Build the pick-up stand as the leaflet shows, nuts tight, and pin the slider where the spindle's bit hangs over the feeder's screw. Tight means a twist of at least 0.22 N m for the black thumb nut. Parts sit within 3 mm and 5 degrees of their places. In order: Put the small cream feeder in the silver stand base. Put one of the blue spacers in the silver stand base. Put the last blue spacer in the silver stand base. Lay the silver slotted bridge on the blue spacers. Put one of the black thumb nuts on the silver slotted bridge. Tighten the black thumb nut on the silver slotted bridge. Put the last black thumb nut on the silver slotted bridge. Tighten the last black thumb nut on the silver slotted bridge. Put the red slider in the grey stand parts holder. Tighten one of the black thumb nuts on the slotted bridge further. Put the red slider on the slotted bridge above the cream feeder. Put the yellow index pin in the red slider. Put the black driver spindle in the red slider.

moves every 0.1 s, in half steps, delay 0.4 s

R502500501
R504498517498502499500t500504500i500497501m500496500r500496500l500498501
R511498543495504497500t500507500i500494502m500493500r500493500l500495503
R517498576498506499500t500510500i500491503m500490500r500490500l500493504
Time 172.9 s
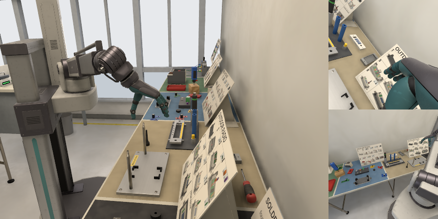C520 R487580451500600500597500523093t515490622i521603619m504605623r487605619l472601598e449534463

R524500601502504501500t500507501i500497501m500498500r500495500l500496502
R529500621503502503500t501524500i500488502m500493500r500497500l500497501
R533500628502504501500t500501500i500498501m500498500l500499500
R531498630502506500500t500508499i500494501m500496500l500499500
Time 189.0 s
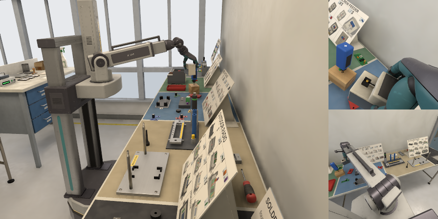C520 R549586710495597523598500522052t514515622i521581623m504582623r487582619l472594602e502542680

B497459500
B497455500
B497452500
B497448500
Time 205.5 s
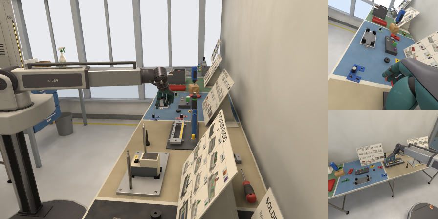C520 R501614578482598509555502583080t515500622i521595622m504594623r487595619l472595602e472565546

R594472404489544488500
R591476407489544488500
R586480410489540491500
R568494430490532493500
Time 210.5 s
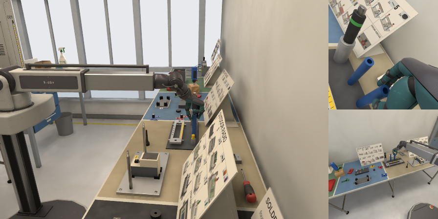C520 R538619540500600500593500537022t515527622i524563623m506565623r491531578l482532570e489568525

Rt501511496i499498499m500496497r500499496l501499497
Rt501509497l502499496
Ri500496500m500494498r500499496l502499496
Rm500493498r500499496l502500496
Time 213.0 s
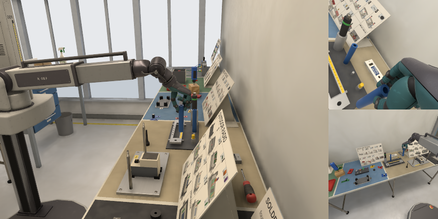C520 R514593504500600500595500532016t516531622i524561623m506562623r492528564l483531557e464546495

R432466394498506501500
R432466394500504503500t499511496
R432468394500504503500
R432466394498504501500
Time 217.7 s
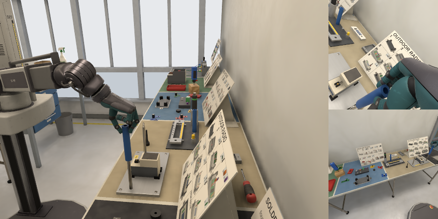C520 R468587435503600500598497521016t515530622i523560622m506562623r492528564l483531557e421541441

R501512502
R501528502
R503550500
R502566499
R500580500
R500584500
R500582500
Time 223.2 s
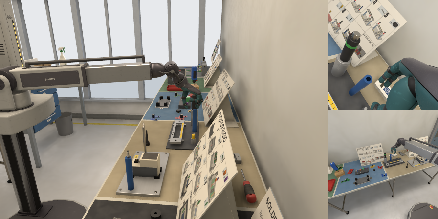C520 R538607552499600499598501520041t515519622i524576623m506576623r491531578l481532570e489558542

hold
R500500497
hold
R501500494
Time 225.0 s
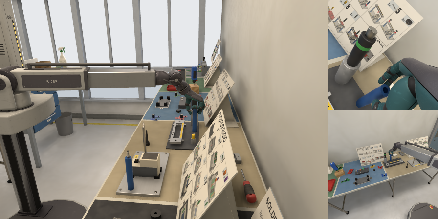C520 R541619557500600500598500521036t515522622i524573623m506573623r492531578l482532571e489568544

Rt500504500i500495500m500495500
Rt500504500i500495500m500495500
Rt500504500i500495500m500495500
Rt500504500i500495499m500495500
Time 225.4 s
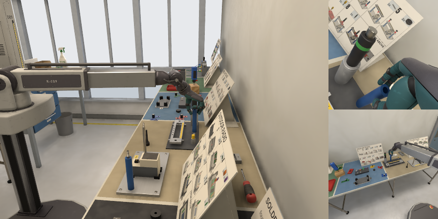C520 R541619557500600500598500521026t515527622i524568623m506568623r492531578l482532571e489568544

Rt500499500i500499500m500497500
Rt500505498i499498500m500498499r500500499l500500499
Rt501511497i499497500m500497498r500499496l501500497
Rt501510497l502499496
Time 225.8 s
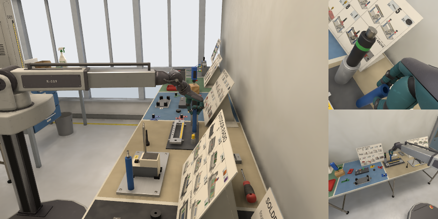C520 R541619557500600500598500521018t515529623i524562623m506562623r492531578l482532571e489568544

Rt501510497i499495499m500495498r500499496l502499496
Rr500499496l502499496
Rr500499496l501499496
R500494497m499495498r500499496l501499496
R500472497t501510497r500499496l501499496
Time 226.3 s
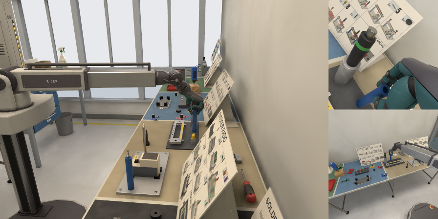C520 R541619557500600500598500521017t515531622i524562623m507562623r492530575l483531567e489568544

R498446497r500499496
R484430484t501511497m500495498r500499496l500500498
R470428468i499495499r500499496l500501499
R445434443t501513496i499494499m500494498r500500496l500501499
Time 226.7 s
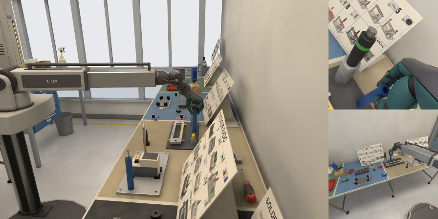C520 R541618557500600500598500521016t515530622i523562623m506562623r492529571l484530562e489566544

R424438427l500501499
R413446415r500500497l500501499
R411448411r500500497
R409450410
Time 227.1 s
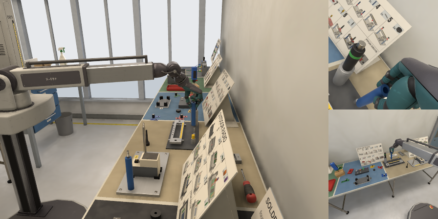C520 R536604553500600500598500520016t515531622i523562623m506562623r492528567l483530558e483554538

R411450411
R411450411
R409450410
R409450410
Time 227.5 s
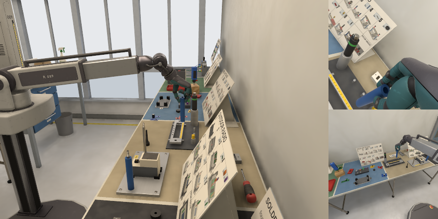C520 R516592533501600500598499520016t515531622i523562623m506561623r492528564l483531556e464545523

R412450413
R414454413
R420462417
R437486435500498503500
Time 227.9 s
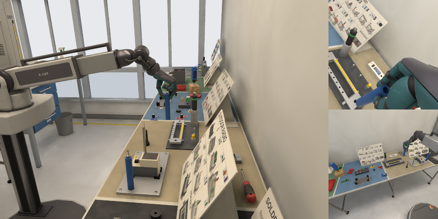C520 R499582517501600500598499520016t515531622i523562623m506561623r492528564l483531556e445536508

R457510457
R479514478
R494506492
hold
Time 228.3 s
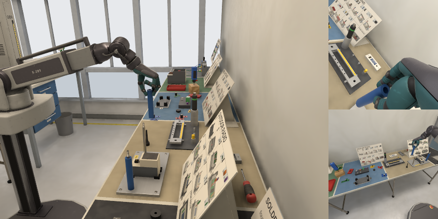C520 R481574500501600500598499521016t515531622i523561623m506561623r492528564l483531556e430531495

hold
hold
hold
hold
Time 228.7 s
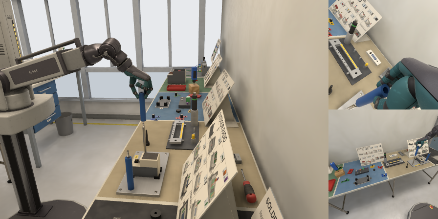C520 R477576496500600500598500521016t515531622i523561623m506561623r492528564l483531556e427532493

Rt500512496
hold
R502500499
hold
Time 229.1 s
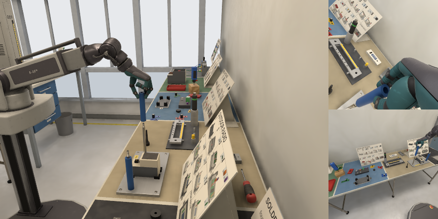C520 R477576496500600500598500521016t515531622i523561623m506561623r492528564l483531556e427532493

hold
R500502500497500500500
R498504501
R498506501497500500500
R500508500
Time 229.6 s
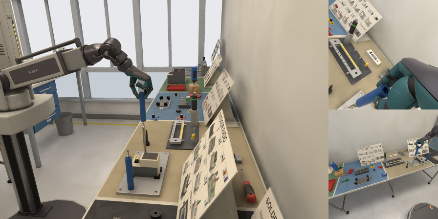C520 R477576496500600500598500521016t515531622i523561623m506561623r492528564l483531556e427532493

R502510499
R502510499
R502510499
R502510499
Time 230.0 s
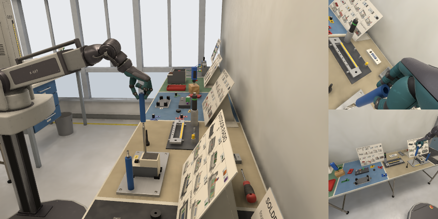C520 R476577497500600498598500521016t515531622i523561623m506561623r492528564l483531556e427533494

R502510499
R502510499
R502510499
R500510497
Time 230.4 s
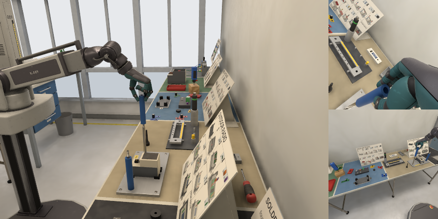C520 R477579497500600498598500521016t515531622i523561623m506561623r492528564l483531556e427535494

R500510497
R500510500
R500510500
R502508499
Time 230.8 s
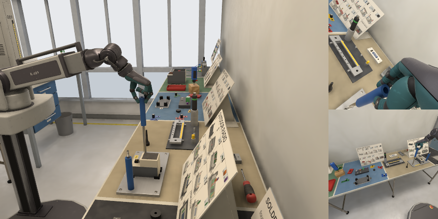C520 R477581496500600498598500521016t515531622i523561623m506561623r492528564l483531556e427537494

R502508499
R502510499
R502512499
R502510499
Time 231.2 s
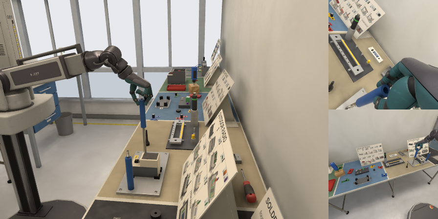C520 R476584497500600498598500521016t515531622i523561623m506561623r492528564l483531556e426539494

R500510497
R500510497
hold
hold
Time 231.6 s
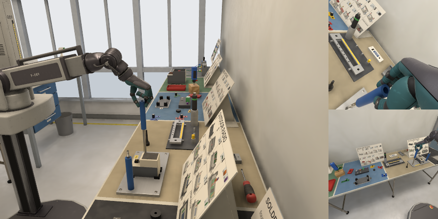C520 R477586497500600498598500521016t515531622i523561623m506561623r492528564l483531556e426541494

hold
R502512499
R500528500
R500550500
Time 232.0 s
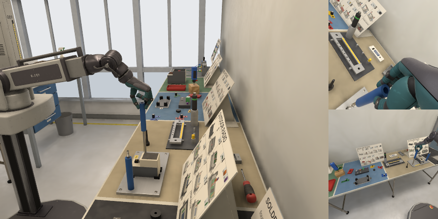C520 R476587496500600498598500521016t515531622i523561623m506561623r492528564l483531556e426542494

R500566500
R502578499
R502584499
R502580499
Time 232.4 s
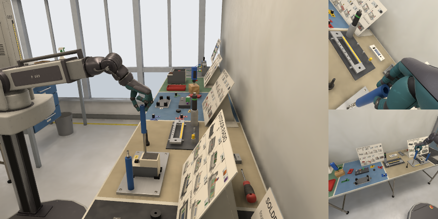C520 R476593497500600498598500521016t515531622i523561623m506561623r492528564l483531556e426546494

R500570500
R500550500
R500530500
R500514500
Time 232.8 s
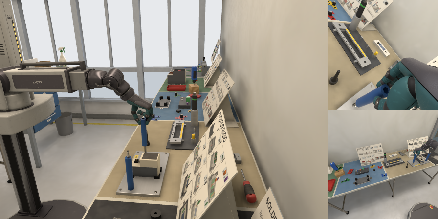C520 R477610497500600498598500521016t515531622i523561623m506561623r492528564l483531556e426560494

hold
hold
R500502497t501506498i500498499m500497498
Rt500499500i500499500m501500500r500500499
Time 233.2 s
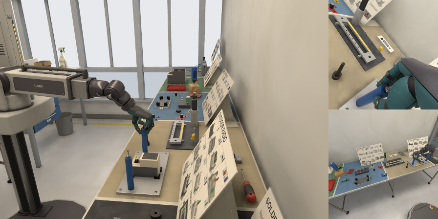C520 R476618497500600498598500521015t515531622i523561623m506561623r492528564l483531556e426566494

Ri500501500m500501500r500500499
Rr499500500
Rt500499500i500501500m500501500r499500500
Ri500501500m500501500r501500500
Rt500495500i499505500m500505500r500500501
Rt500492500i500513500m500511500r500501506l500500502
Rt500494500i500509500m500508500l499501507
Rt500498500i500504500r499502509l499500507
Ri500499500r499502507l500501509
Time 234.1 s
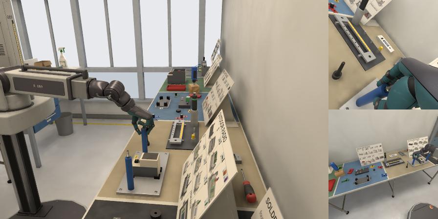C520 R476618497500600498598500521025t515526622i523566623m506567623r492528566l483531557e426567494

Rm500499500r499502506l500501508
R502484499t500498500i500502500m500502500r500501503
R502458499t500496500i500504500m500504500l500501502
R503434500l500500502
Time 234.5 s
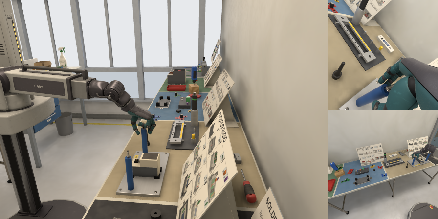C520 R476618497500600498598500521036t515522622i524573623m506573623r491530575l482531565e426567494

R504420502
R513434515502502499500t501498500i500501500l500500501
R528468536502506499500t501495500i500504500m500504500
R548506561501512502500t500492500i500508500m500508500
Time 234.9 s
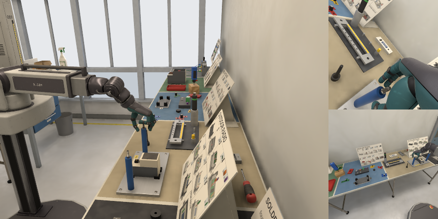C520 R477608497500600498598500521042t514519622i524576623m506576623r491531578l482532570e426560494

R564534584501514502500t500490500i500510500m500510500
R574552597500516500500t500489500i500511499m500511500
R576556601502518499500t500491500i500508499m500509500
R576556601502518499500
